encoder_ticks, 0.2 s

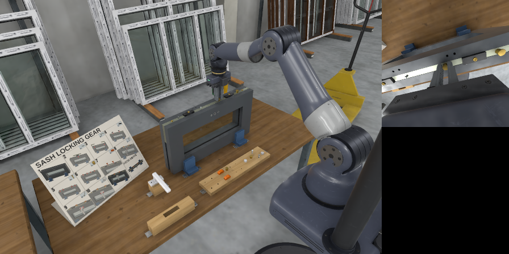R joints 5 55 48 0 77 -5, 659 -53 1048, 0 0 -100, 1 -100 0, 13. Torso joints 588. Base. Camera -145 659 1629, 68 -46 -57, -59 -81 -6
2106,2674,2596,2048,2920,1987,13,588,0,0,2048

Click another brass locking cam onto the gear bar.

2106,2687,2604,2047,2904,1987,0,587,0,0,2048
